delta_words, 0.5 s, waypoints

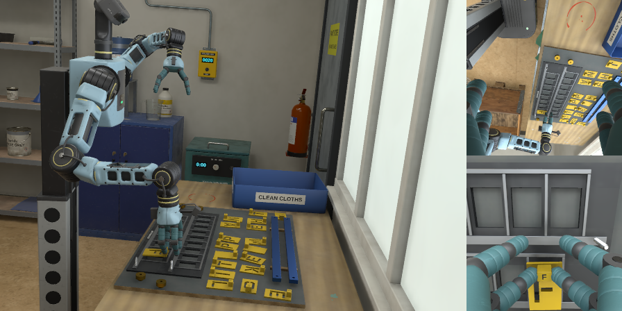R -137 597 1290, 11 99 0, -6 1 -100, 30, tips 19 -23 132, 19 23 131, -19 14 129, -19 -14 129. L -232 207 1931, 3 94 -34, 99 1 10, 112, tips 19 66 131, 19 -66 131, -19 -66 131, -19 66 131. Base. Camera 652, 2 23 97, 100 -7 0

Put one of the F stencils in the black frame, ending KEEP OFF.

R left 1 down 4 near 3 cw 1 close 1t500500500i500500500m500488495r500512495 L right 0 B500500500
